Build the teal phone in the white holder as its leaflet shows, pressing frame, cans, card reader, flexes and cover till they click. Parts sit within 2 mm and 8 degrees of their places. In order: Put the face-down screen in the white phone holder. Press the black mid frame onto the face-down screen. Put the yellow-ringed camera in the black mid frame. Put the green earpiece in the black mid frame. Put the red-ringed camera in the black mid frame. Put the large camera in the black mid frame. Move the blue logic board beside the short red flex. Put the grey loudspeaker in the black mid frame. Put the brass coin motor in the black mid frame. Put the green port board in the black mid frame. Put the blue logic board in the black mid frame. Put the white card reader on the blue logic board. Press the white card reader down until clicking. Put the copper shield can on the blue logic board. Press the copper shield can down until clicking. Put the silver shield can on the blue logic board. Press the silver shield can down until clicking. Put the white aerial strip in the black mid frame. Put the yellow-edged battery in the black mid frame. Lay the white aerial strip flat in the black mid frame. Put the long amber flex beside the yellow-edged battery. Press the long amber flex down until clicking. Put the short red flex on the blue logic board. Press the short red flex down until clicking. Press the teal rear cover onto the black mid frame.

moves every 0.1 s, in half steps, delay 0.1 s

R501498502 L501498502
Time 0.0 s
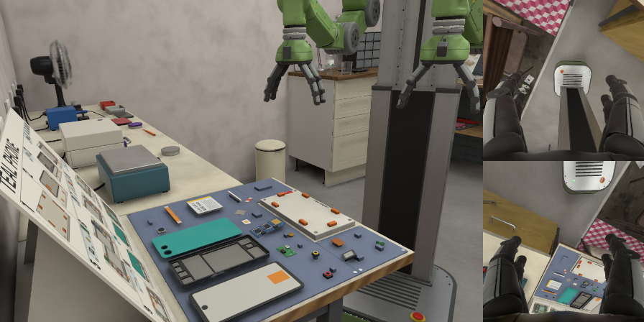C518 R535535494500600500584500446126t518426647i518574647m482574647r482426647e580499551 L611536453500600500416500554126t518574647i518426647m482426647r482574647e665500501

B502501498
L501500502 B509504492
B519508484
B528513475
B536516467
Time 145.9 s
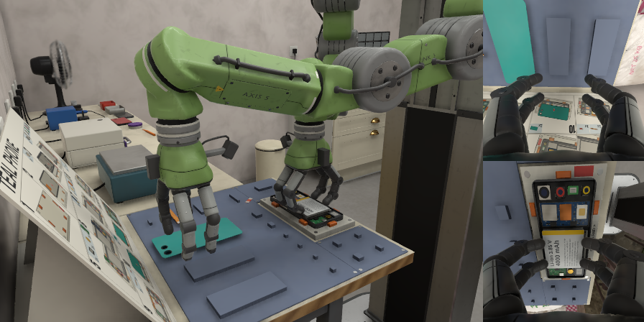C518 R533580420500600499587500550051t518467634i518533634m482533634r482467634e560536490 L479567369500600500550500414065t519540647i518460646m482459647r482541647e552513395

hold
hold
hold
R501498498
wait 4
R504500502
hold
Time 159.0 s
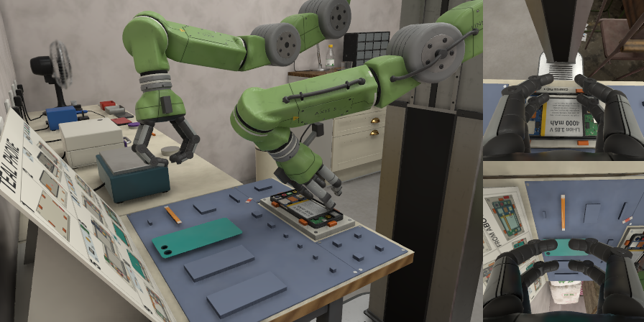C518 R463555418510598483586500551014t518485630i518515630m482514631r482485631e521500472 L542576425556576532550500413029t518523645i518478645m482468647r482531646e581505412

Li500493502m500506500r500495500
Lr500494500
Lm500507499
Lm500508499r500493500
Lm500509498r500492499
Lm500510498
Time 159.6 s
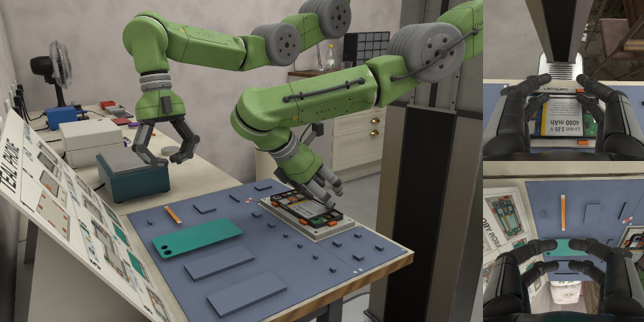C518 R463555418510598483586500551014t518485630i518515630m482514631r482485631e521500472 L542576425556577532550500413038t519527646i518473647m482469647r482531647e581505412

Lm500511498r500491499
L504500500r500490498
L504496500m500512497
L504494500m500513497r500489498
L504490500m500514497r500488498
L503490499r500487497
L503490499m500515496
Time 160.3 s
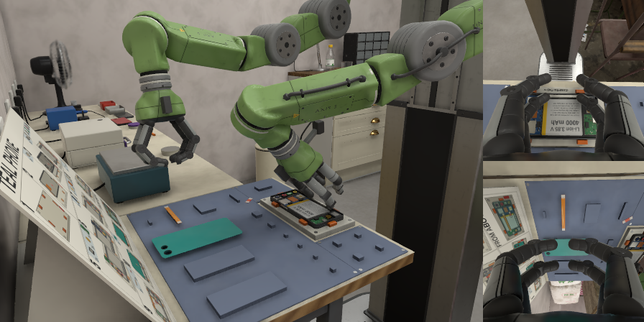C518 R463555418510598483586500551014t518485630i518515630m482514631r482485631e521500472 L542575425556576532550500413038t519527646i518473647m482469647r482531648e581504412

L503492499m500515496r500485496
Lm500516496
Lm500517496r500484496
Lm500517495r500483495
Lm500518495r500482495
L504498500498500504500
L504498500494500508500m500519494r500481494
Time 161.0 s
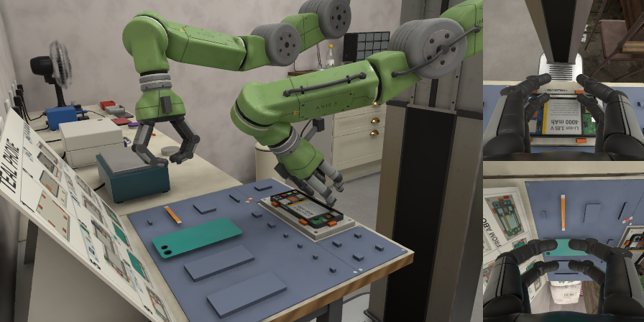C518 R463555418510598483586500551014t518485630i518515630m482514631r482485631e521500472 L542574425556576532550500413038t519527646i518473647m482469647r482531648e581503412

L506498501491500516500m500520494r500480494
L508496501490500519500r500479494
L509496504486500522500m500521494r500479493
L507498503485500524500m500522493r500478493
L507498503484500528500r500477492
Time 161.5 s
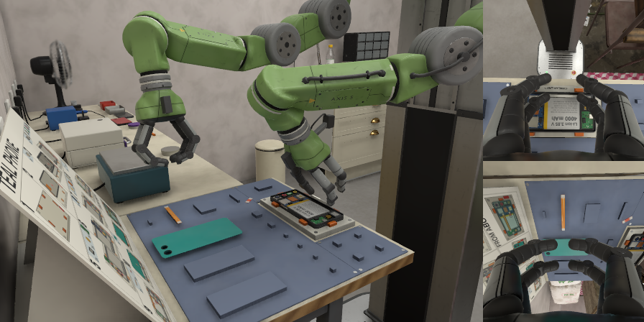C518 R463555418510598483586500551014t518485630i518515630m482514631r482485631e521500472 L543573425543587524550499413038t519527646i518473647m482469647r482531647e591507414

L509500504483500530500m500523493r500476492
L509500504482500532500
L510502502482500532500m500524492r500475492
L510504502481500533500m500525492r500474491
L509506504481500533500
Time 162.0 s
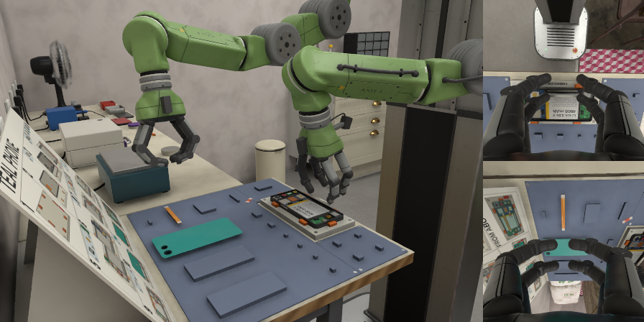C518 R463555418510598483586500551014t518485630i518515630m482514631r482485631e521500472 L544574425514599507550499413038t519527646i518473647m482469647r482531647e613513415

L507506503481500533500m500526491r500473491
L507508503482500532500m500527491r500472490
L506510502483500530500m500527490
L506510502485500530500m500528490r500471490
L506508501486500529500m500529490r500470489
